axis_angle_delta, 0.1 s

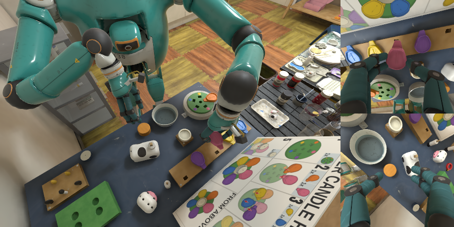R 410 -11 134, 35 21 -91, 92 -27 29, 61, tips 0 -40 146, 12 38 147, -12 38 147. L 544 228 91, 0 0 -100, 16 -99 0, 36, tips 0 26 145, 12 -28 146, -12 -27 146. Base. Camera 732 45 568, -55 10 -83, 23 97 -4

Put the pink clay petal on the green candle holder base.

right position: 0.0 0.0 0.0; gripper: 6.1; thumb: 0.0 0.0 0.0; index: 0.0 0.1 0.0; middle: 0.0 0.0 0.0
left position: -1.5 0.6 2.2; rotation: -0.03 0.02 -1.00 21.0; gripper: 2.2; thumb: 0.0 -2.9 -1.2; index: 0.0 2.4 -0.8; middle: 0.0 2.3 -0.8
base: 0.0 0.0 0.0
